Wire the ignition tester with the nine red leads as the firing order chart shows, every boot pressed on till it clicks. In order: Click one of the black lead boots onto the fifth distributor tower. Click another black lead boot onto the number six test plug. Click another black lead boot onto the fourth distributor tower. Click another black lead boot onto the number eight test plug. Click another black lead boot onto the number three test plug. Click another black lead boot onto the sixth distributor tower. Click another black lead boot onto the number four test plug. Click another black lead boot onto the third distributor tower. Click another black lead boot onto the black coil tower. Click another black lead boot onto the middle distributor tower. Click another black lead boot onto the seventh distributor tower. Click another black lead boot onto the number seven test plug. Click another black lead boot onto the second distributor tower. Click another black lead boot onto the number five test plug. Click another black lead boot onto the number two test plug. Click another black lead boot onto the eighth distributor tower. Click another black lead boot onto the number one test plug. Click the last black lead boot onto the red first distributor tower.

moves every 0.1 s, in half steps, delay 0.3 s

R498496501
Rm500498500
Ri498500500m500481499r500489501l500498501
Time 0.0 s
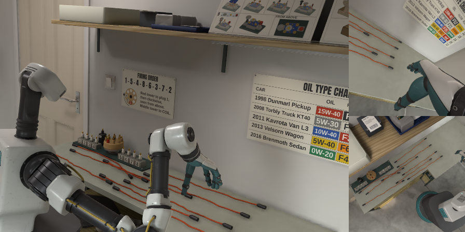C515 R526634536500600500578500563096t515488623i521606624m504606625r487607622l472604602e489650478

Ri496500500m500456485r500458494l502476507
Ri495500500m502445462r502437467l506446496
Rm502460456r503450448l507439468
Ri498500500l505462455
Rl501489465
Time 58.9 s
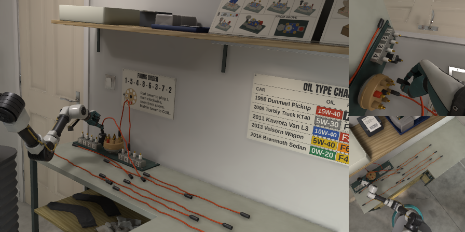C515 R406660782575556535458499591003t517534624i516559625m507545563r490543556l478541551e353662676

R533506517t502530487i506470485
R518502509t502533485i506468483
R509500504t501526489i505474488m500501499r500501499l500501499
R504498501t500518494i503482493
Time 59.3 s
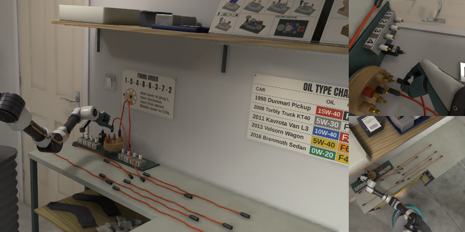C515 R418663790576555536457501590002t518534624i516558625m507545563r490543556l478541551e361654682

Rt500516495i503484494
hold
hold
hold
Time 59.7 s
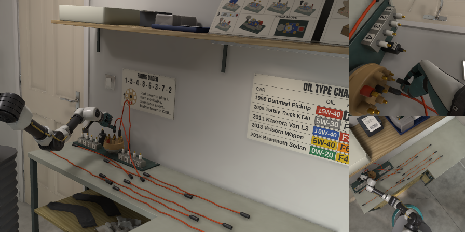C515 R420664791576555536457500590003t517534624i516559625m507546562r490543556l478542551e362652683

hold
hold
R496494499
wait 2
R497496497
hold
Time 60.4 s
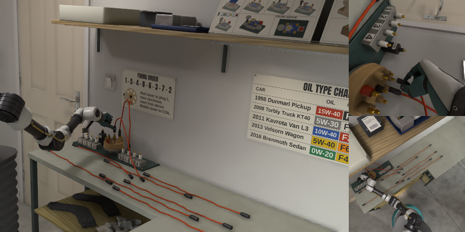C515 R420664791576555536457500590003t517534625i516559625m507546562r490543555l478542550e362652683

R497500497499500496500t499516494
R497504497494500490500
R497510495494502490500
R499510496499502496500
R500512494506500501500
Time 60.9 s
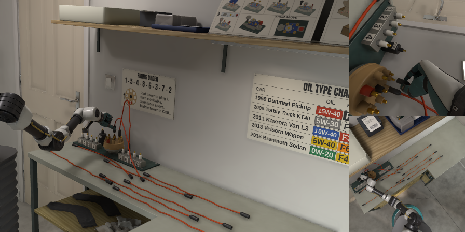C515 R420664791577554536457501590003t517534625i516559625m507546562r490543555l478542550e362652683

R500510494511500505500
R500508494509500504500
R499506496t500520493i503480492
Rt501523491i504476489
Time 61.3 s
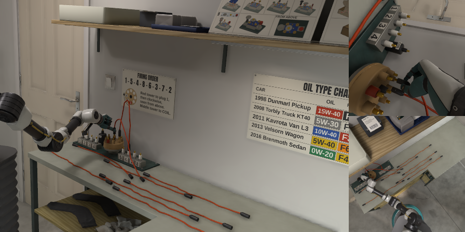C515 R420667791578552536457502590003t517534624i516559625m507546562r490543555l478542550e361653683

R499502498500500500500t502526489i505473487
Rt502530487i506470485
R499502496t503532484i506467482
Rt503534483i507466481
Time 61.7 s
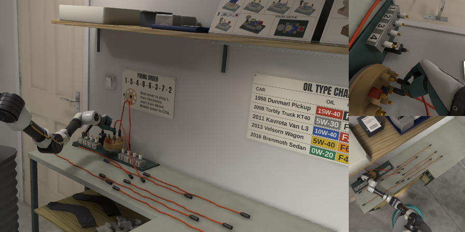C515 R420667791577552537458498591003t516534624i516559625m507546562r490543555l478542550e362655681

hold
R499504496503500503500t503533484
R500510494509500504500
R500518492513500507500
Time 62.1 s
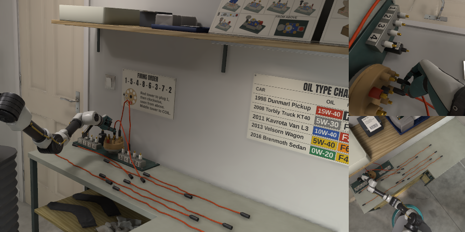C515 R420667790577551538457498590002t516535624i516559625m507546562r490543555l478542550e362655681

R500522492515500508500
R502526492511500507500
R501530494507500506500
R501530494
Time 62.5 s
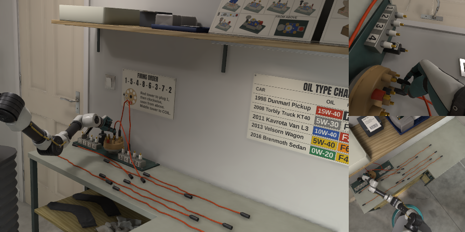C515 R420668790576551542457490590002t516535624i516559625m507546562r490543555l478542550e362657679

hold
hold
Rt508531485
hold
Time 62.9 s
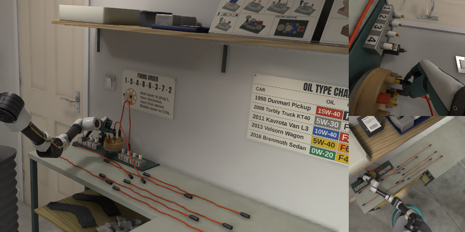C515 R420670790574550545458483589001t512536623i516560625m507546562r490543555l478542550e363658677

R501514494492502500500
R499506498486502497500
R496498499483500496500
R494492499481500495500
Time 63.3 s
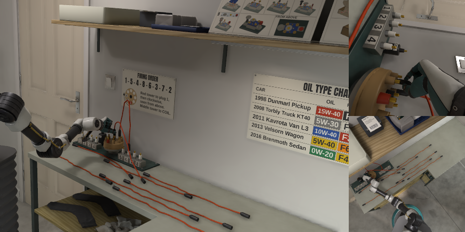C515 R420670790574550545458483589001t513536623i516560626m507546562r490543555l478542550e363659676

R494490499486500497500
hold
R497492497499500498500t506531485
Rt505530486i507467482
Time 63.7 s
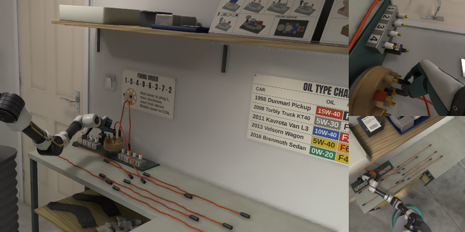C515 R420669790576552540458493590002t515536624i516559625m507546562r490543555l478542550e362657679

Rt505532484i507465480
hold
R496494499i507465481
R496496501t503522491i504476489
Rt501505498i501494498
Rt500499500i500502500
Rt500497500i499504500
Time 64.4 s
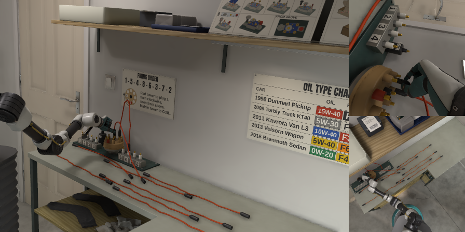C515 R420669790576551539457495590002t517535624i516559625m507546562r490543555l478542550e362656680

Rt500494500i499507500m500500501r500499501l500499501
Rt499494500i499506500m500499505r500498504l501498504
Rt499496500i499503500m499498508l501497504
Rt499499500m500497506r500498506l500499503
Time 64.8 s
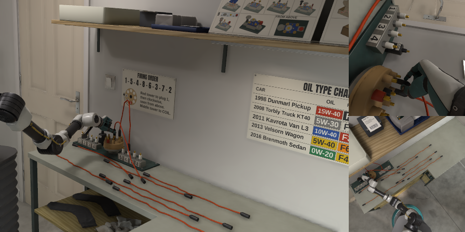C515 R420669791576551539457495590006t516532624i516561625m507546562r490543555l478542550e362656680

R497496497m500499505r500499504l500500502
R495494497m500500505r500500504l500500502
R489490493m499501504r500500503
R480484489l500500502
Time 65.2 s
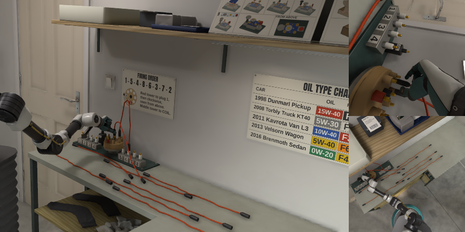C515 R420669791576551539457495590013t516527624i515567625m506543569r490541560l478540554e362656680

R469478484t500499500i500501500r500500502
R452470469l501500502
R435466455500502500500r500500501
R421468438500504500500
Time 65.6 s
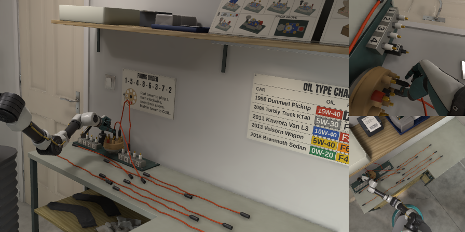C515 R418668790576551539457495590013t515527624i515567625m506543574r490540565l478540557e361657679

R422476424500510502500l500499501
R438486410500518502500
R465494404499526504500
R502502402499534504500
